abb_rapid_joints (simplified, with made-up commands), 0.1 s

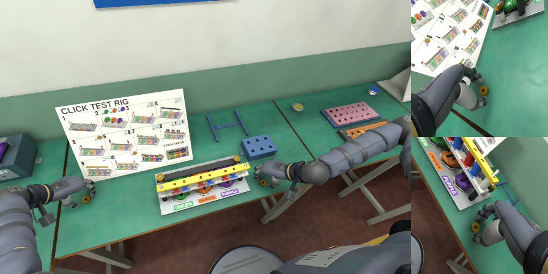R joints 85 42 -112 135 31 -65 80, 392 -69 28, 0 0 -100, 87 50 0, 34, tips 15 23 125, 24 71 125, 6 71 125, -10 40 66, -22 39 60. L joints 85 70 -110 46 146 -67 -92, 511 586 28, 0 0 -100, -64 77 0, 35, tips 15 -21 124, 24 -72 125, 6 -70 125, -10 -40 66, -21 -39 59. Torso joints 640. Base. Camera 149 280 742, 57 -21 -79, -29 -96 5
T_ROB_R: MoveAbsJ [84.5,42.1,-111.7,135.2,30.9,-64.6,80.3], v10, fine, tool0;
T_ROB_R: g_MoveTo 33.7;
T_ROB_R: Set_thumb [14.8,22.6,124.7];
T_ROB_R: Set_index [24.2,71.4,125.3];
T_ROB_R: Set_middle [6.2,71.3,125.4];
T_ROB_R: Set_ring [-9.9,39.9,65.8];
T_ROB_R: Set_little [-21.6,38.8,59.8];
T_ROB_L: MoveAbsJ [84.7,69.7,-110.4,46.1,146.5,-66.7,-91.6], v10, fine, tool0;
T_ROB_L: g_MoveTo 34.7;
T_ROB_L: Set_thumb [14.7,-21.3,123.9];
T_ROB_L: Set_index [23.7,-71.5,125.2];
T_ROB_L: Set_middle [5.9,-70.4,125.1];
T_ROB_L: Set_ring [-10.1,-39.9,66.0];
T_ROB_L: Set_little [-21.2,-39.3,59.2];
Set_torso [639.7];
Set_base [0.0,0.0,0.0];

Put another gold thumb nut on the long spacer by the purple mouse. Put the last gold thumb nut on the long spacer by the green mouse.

T_ROB_R: MoveAbsJ [82.5,41.7,-112.4,134.0,28.3,-64.1,80.8], v100, fine, tool0;
T_ROB_R: g_MoveTo 25.0;
T_ROB_R: Set_thumb [14.7,28.0,124.7];
T_ROB_R: Set_index [24.2,66.9,125.3];
T_ROB_R: Set_middle [6.2,66.3,125.3];
T_ROB_R: Set_ring [-10.0,39.8,65.7];
T_ROB_R: Set_little [-21.5,38.8,59.7];
T_ROB_L: MoveAbsJ [78.8,69.2,-103.6,44.6,144.5,-66.6,-92.1], v300, fine, tool0;
T_ROB_L: g_MoveTo 27.9;
T_ROB_L: Set_thumb [14.7,-25.0,124.5];
T_ROB_L: Set_index [23.7,-67.1,125.3];
T_ROB_L: Set_middle [5.9,-66.1,125.2];
T_ROB_L: Set_ring [-10.1,-39.8,65.9];
T_ROB_L: Set_little [-20.9,-39.3,59.2];
Set_base [0.1,0.0,0.0];
